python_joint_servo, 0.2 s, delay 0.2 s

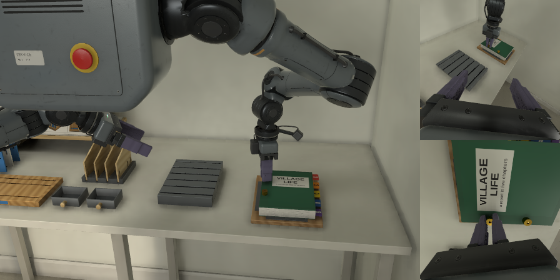R joints 36 52 -59 93 -76 -31 16, 406 -322 59, 0 0 -100, -97 -23 0, 14. L joints -38 18 -22 144 -40 -44 -170, 224 -16 238, 39 -73 -56, -88 -47 0, 94. Torso joints 525. Base. Camera -711 -369 673, 90 17 -41, 17 -98 -4
right.servo_j([0.635, 0.906, -1.036, 1.631, -1.321, -0.540, 0.274])
right.gripper.move(0.014)
left.servo_j([-0.657, 0.317, -0.383, 2.508, -0.690, -0.772, -2.975])
left.gripper.move(0.094)
torso.move(0.525)
base.move(0.000, 0.000, 0.000)

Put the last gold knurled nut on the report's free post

right.servo_j([0.651, 0.910, -1.061, 1.630, -1.314, -0.529, 1.164])
right.gripper.move(0.010)
left.servo_j([-0.656, 0.318, -0.383, 2.510, -0.692, -0.774, -2.972])
torso.move(0.524)
